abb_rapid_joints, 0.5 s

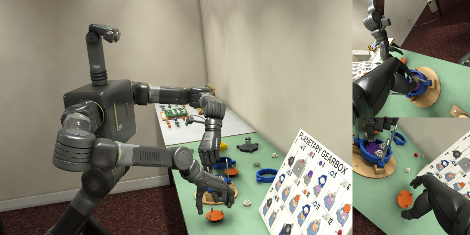R joints 96 68 -114 112 -110 35 -159, 458 -263 52, 0 0 -100, 84 54 0, 79, tips 15 0 124, 23 93 125, 6 94 125, -10 40 66, -21 39 59. L joints 80 22 -85 95 97 -55 -35, 414 -66 98, 5 -5 -100, 18 98 -4, 2, tips 15 -34 124, 16 -57 125, 6 -44 65, -10 -42 58, -22 -41 52. Torso joints 292. Base. Camera 669 -1317 628, -26 93 -24, 96 24 -12
T_ROB_R: MoveAbsJ [96.2,67.6,-114.4,112.0,-109.9,34.6,-158.8], vmax, fine, tool0;
T_ROB_R: g_MoveTo 78.8;
T_ROB_R: Set_thumb [15.0,-0.4,124.1];
T_ROB_R: Set_index [23.4,93.3,125.2];
T_ROB_R: Set_middle [6.1,93.5,125.4];
T_ROB_R: Set_ring [-9.7,39.9,66.0];
T_ROB_R: Set_little [-21.4,39.1,59.4];
T_ROB_L: MoveAbsJ [80.1,22.2,-85.1,95.2,97.1,-55.4,-35.0], vmax, fine, tool0;
T_ROB_L: g_MoveTo 2.4;
T_ROB_L: Set_thumb [14.8,-33.6,124.4];
T_ROB_L: Set_index [16.1,-57.4,125.3];
T_ROB_L: Set_middle [6.4,-44.5,64.7];
T_ROB_L: Set_ring [-10.3,-41.7,57.8];
T_ROB_L: Set_little [-21.8,-41.3,51.9];
Set_torso [292.1];
Set_base [0.0,0.0,0.0];

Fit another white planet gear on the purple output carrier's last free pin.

T_ROB_R: MoveAbsJ [96.1,67.5,-114.3,112.1,-110.1,34.6,-158.6], vmax, fine, tool0;
T_ROB_R: g_MoveTo 79.0;
T_ROB_R: Set_thumb [15.1,-0.5,124.0];
T_ROB_R: Set_index [23.4,93.4,125.2];
T_ROB_R: Set_middle [6.1,93.8,125.4];
T_ROB_R: Set_ring [-10.0,39.9,65.8];
T_ROB_R: Set_little [-21.2,39.1,59.9];
T_ROB_L: MoveAbsJ [79.2,22.8,-85.3,96.2,95.8,-54.0,-35.6], vmax, fine, tool0;
T_ROB_L: g_MoveTo 0.2;
T_ROB_L: Set_thumb [15.8,-40.6,122.7];
T_ROB_L: Set_index [17.2,-49.8,123.4];
T_ROB_L: Set_middle [6.3,-43.9,64.8];
T_ROB_L: Set_ring [-10.5,-41.9,57.7];
T_ROB_L: Set_little [-21.3,-40.9,52.0];
Set_base [-0.1,-0.1,0.0];
